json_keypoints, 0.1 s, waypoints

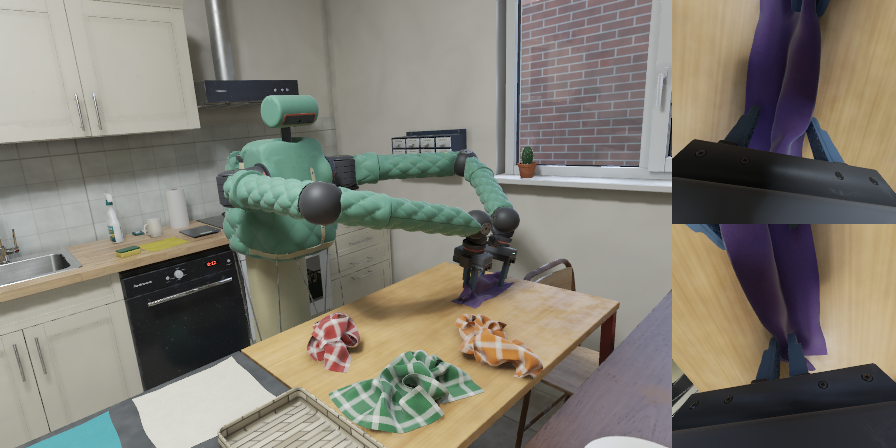R 746 196 173, -14 0 -99, 99 0 -14, 12. L 743 326 153, -7 -31 -95, -100 2 7, 64. Base. Camera 1498 -898 707, -77 60 -23, 63 78 -8
{"right": {"points": [763.4, 195.8, 292.1, 730.5, 196.4, 175.6, 762.0, 196.3, 171.1]}, "left": {"points": [751.2, 362.5, 267.0, 700.8, 326.4, 155.9, 785.1, 325.0, 150.2]}, "base": [0.0, 0.0, 0.000]}

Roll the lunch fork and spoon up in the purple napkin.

{"right": {"points": [764.8, 195.4, 291.1, 733.1, 196.0, 174.6, 759.2, 196.0, 170.5]}, "left": {"points": [752.6, 362.3, 265.3, 702.4, 326.1, 154.1, 786.7, 324.7, 148.6]}}
